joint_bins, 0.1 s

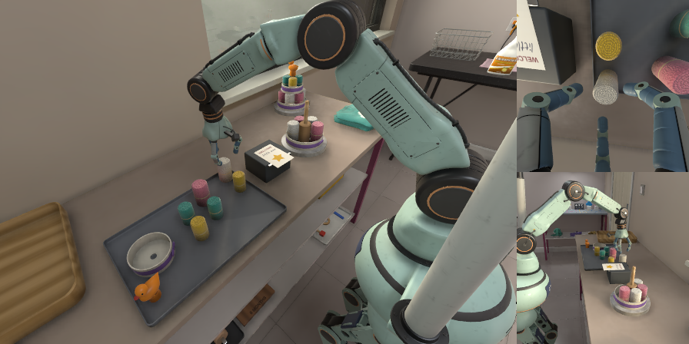R joints -16 37 76 -10 60 -40, 583 133 130, 6 -12 -99, 49 87 -7, 67, tips 0 -41 146, 37 21 146, -36 20 147. Torso joints 311. Base. Camera 9 504 595, 56 -52 -64, -71 -71 -5

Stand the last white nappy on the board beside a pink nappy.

127 129 126 128 129 127 121 128 128 128 128 128 128 128 128 128 128 128 128 128
